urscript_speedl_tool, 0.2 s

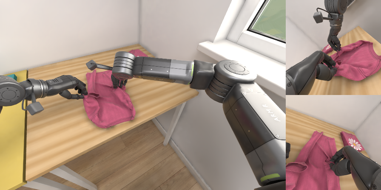R -118 411 439, -21 98 1, -12 -3 99, 0, tips 17 45 122, 20 58 126, 4 55 124, -12 51 122, -27 53 109. L -242 392 353, 22 94 27, -60 35 -72, 0, tips 17 -46 121, 22 -58 126, 5 -54 124, -12 -52 122, -27 -54 109. Base. Camera 479, 2 73 68, 100 -3 0

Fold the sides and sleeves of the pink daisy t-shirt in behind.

speedl(in_tool([0.032, -0.002, 0.051, 0.02, 0.02, -0.10]), a=5) # right
rq_move(255) # right
set_thumb([0.000, 0.000, 0.000]) # right
set_index([0.000, 0.000, 0.000]) # right
set_middle([0.000, 0.000, 0.000]) # right
set_ring([0.000, 0.000, 0.000]) # right
set_little([0.000, 0.000, 0.000]) # right
speedl(in_tool([0.001, 0.014, -0.002, 0.19, 0.07, 0.09]), a=5) # left
rq_move(255) # left
set_thumb([0.000, 0.000, 0.000]) # left
set_index([0.000, 0.000, 0.000]) # left
set_middle([0.000, 0.000, 0.000]) # left
set_ring([0.000, 0.000, 0.000]) # left
set_little([0.000, 0.000, 0.000]) # left
set_base([0.000, 0.000, 0.00])
